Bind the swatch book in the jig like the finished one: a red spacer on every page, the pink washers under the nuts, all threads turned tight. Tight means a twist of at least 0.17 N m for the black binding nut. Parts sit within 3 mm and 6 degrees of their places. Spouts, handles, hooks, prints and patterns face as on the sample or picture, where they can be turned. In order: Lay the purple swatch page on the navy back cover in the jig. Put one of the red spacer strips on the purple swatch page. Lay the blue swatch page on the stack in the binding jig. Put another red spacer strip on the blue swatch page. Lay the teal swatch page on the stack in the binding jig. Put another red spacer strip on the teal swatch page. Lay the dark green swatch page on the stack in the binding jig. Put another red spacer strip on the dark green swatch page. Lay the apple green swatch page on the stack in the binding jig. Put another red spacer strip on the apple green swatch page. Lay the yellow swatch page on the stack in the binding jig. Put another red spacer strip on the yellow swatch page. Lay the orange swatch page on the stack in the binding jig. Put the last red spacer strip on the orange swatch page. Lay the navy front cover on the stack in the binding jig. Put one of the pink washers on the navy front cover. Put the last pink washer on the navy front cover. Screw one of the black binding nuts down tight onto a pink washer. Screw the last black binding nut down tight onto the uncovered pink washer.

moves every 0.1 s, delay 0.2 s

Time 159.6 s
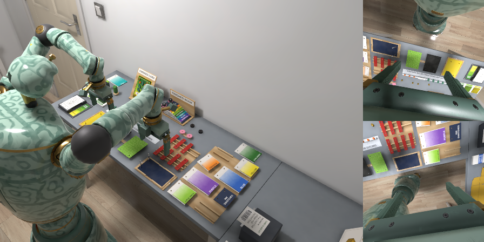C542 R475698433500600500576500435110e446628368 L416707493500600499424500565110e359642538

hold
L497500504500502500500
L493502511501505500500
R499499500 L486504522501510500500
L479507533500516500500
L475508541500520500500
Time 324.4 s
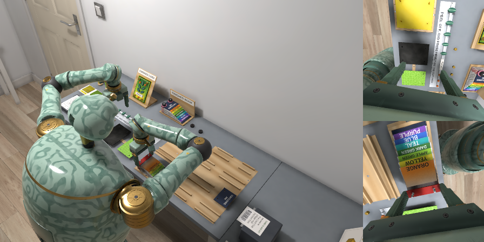C542 R456764474500600500434500425080e516704433 L422738530500600500577500564088e351700528

R500503500500499500508
hold
hold
hold
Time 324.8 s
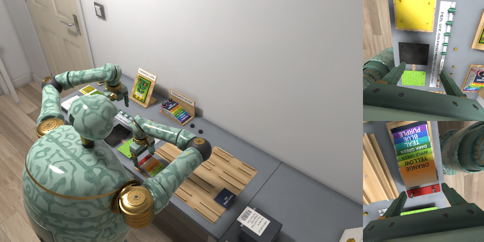C542 R456766474500600500435500424088e516705434 L422738530500600500577500564088e351700528

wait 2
R500492499
R502484498
R514480492
R527480485
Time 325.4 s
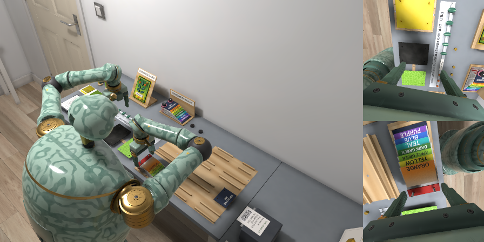C542 R457761474500600500435500424088e516702433 L422738530500600500577500564088e351700528

R538488480
R543496478
R545501476
R545502476
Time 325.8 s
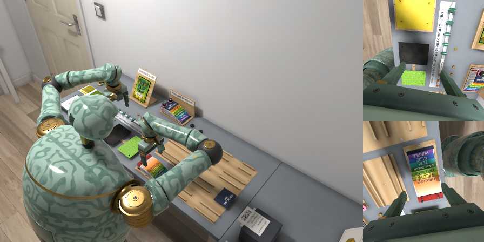C542 R472757467500600501435500424088e528698421 L422738530500600500577500564088e351700528

R545502476
R545501476e520501455
R545501477
R545502477499501500500
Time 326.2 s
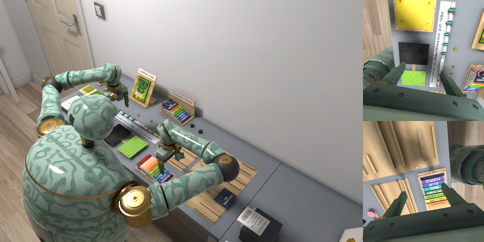C542 R491758457500600501435500424088e539698401 L422738530500600500577500564088e351700528

R545502476
R545501476
R545501477
R545501477
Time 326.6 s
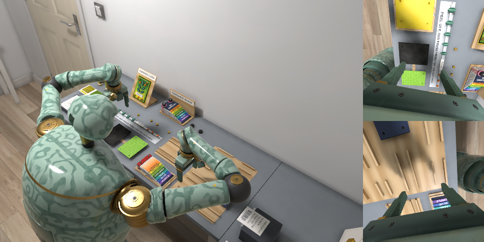C542 R511759447499600500434500425088e543698381 L422738530500600500577500564088e351700528

R545501477
R545502477
R542505478
R537508481
